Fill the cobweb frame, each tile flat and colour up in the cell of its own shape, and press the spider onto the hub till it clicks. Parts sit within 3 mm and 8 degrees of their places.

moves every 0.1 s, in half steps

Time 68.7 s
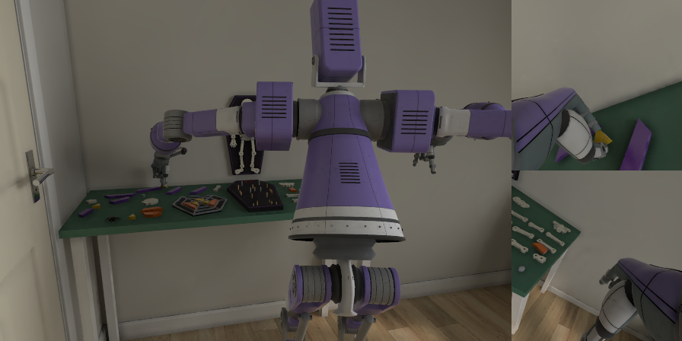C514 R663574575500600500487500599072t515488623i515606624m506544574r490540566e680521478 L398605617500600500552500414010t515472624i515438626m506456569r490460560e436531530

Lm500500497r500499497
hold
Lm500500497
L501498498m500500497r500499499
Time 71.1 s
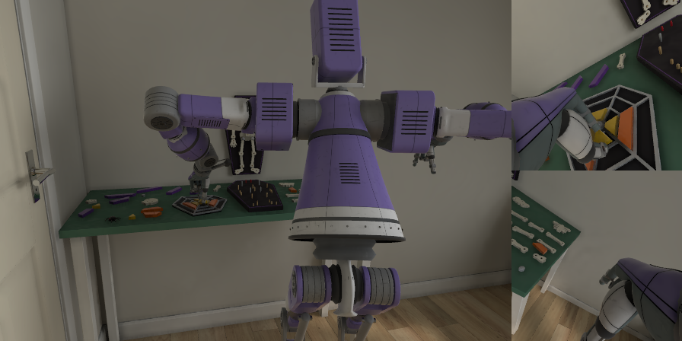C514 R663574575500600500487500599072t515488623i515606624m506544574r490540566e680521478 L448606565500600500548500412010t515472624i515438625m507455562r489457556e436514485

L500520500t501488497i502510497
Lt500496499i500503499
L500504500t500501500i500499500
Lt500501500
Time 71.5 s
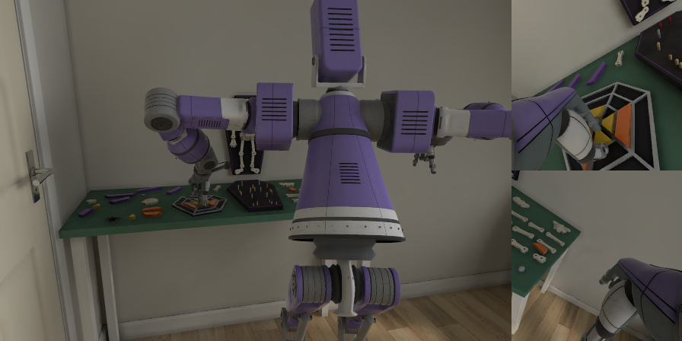C514 R663574575500600500487500599072t515488623i515606624m506544574r490540566e680521478 L448607565500600500548500412012t515473624i515437625m507455562r489457556e436515487

Lt500501500i500498500
Lt500501500
L500500500503500503500
L501494498514500508500i499497501e505514474
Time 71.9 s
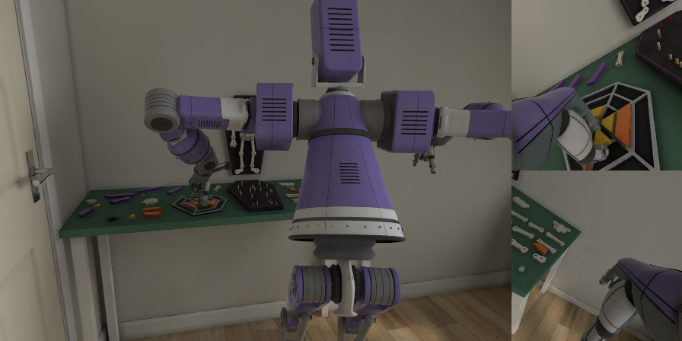C514 R663574575500600500487500599072t515488623i515606624m506544574r490540566e680521478 L448607565499600502547502412014t515475625i516437625m507455562r489457556e436515487

L499488497527500514500
L499488502529500513500i499497500
L499494506522500510500t500498500m500500502r500501502
L496498509513500506500i500499500m500500504r500501505
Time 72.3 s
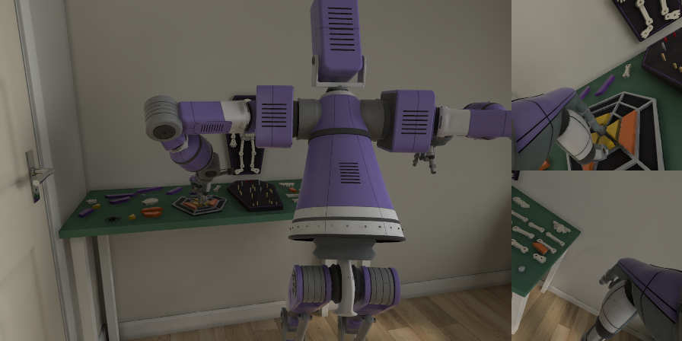C514 R663574575500600500487500599072t515488623i515606624m506544574r490540566e680521478 L447605566490598519546522414015t515474625i515434625m507455563r489458557e437520480

L494498508m500501508r501501505
L494492504m500501504r501501505
L494486499m500502505r500501505
L486478492m500501504r500501504
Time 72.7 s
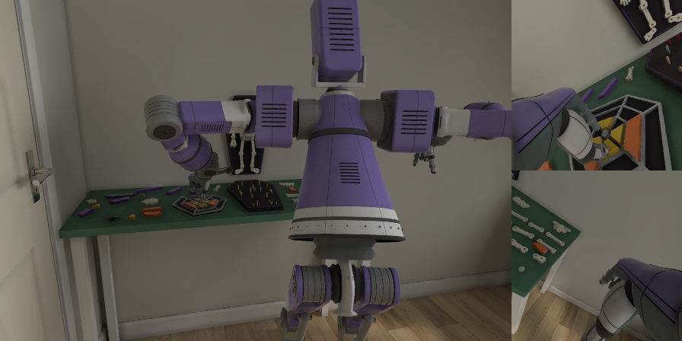C514 R663574575500600500487500599072t515488623i515606624m506544574r490540566e680521478 L446603567489597520546523414013t515473625i515433626m507457570r490459564e438520479

L479476488r500501503
L484484491m500500502
L493494497m500499502
hold
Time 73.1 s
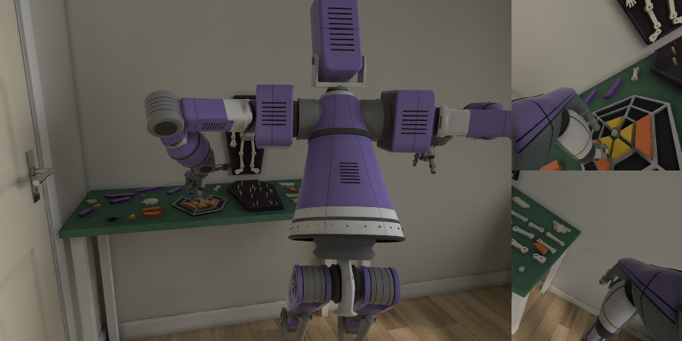C514 R663574575500600500487500599072t515488623i515606624m506544574r490540566e680521478 L443600565490597520546523414013t515473625i515433626m507457573r490460566e440516475

hold
L499498513498496499500t500501500i500499500
L497496531496488498500
L487498573491474496500
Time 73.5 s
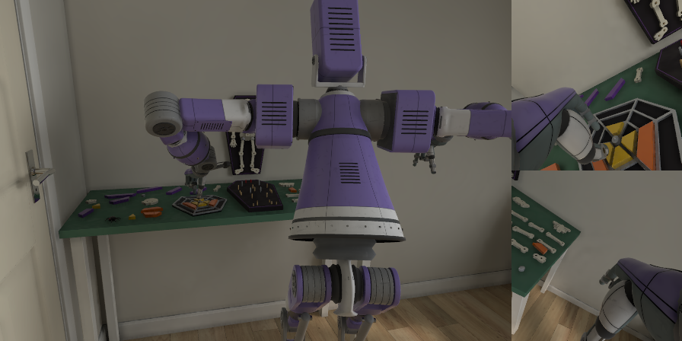C514 R663574574500600500487500599072t515488623i515606624m506544574r490540566e680521478 L443600568489598519550522416014t515474625i515432626m507456574r490460566e438517479

L480500612486460492500
L479502640483452488500
L479502653484448486500
L481506639486452487500
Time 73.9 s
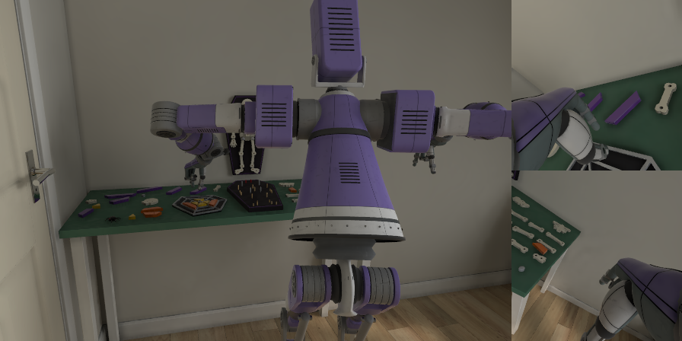C514 R663574575500600500487500599072t515488623i515606624m506544574r490540566e680521478 L437601598495600504578506438015t515474625i515432626m507456574r490460566e432524512

L485508616490458489500
L490508575494472493500
L495508535499486497500
L496506509
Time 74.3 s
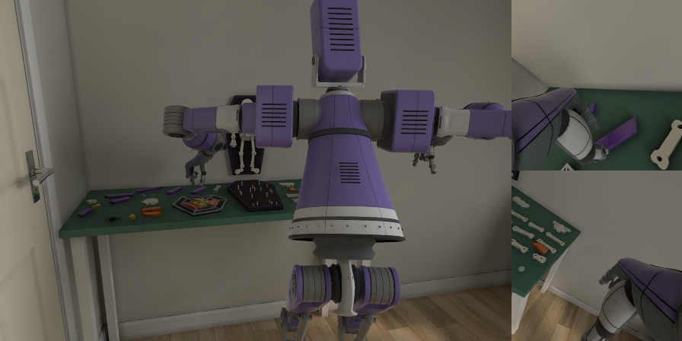C514 R663574575500600500487500599072t515488623i515606624m506544574r490540566e680521478 L436602611500600499588500453015t515474625i515432626m507456574r490460566e436527532

L497502501
hold
hold
L504508511
L510516518e508502521
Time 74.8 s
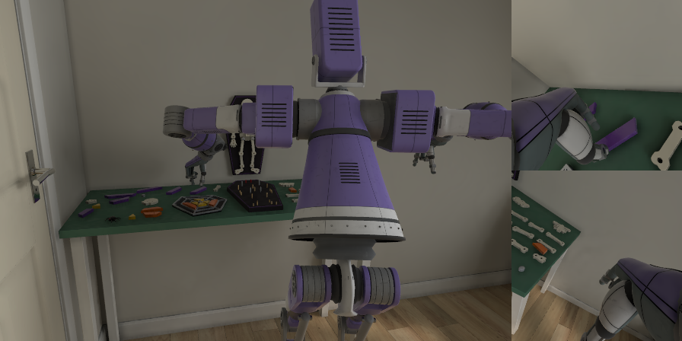C514 R663574575500600500487500599072t515488623i515606624m506544574r490540566e680521478 L436603612500600500588500453015t515474625i515432626m507456574r490460566e436528533

L510524518e509500524
L505526513
L502526505
L502520501t500496500i500505500
